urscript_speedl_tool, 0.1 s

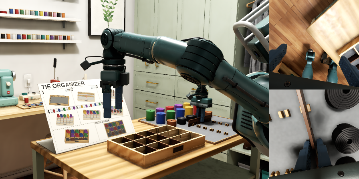R 365 410 1576, 0 100 -1, -67 0 74, 13. L -61 201 875, 0 100 0, 21 0 98, 110. Base. Camera 443, 0 16 99, 100 -2 0

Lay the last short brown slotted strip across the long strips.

speedl(in_tool([0.000, 0.000, 0.000, 0.00, 0.00, 0.00]), a=5) # right
rq_move(255) # right
speedl(in_tool([0.000, 0.000, 0.000, 0.00, 0.00, 0.00]), a=5) # left
rq_move(0) # left
set_base([0.000, 0.000, 0.00])
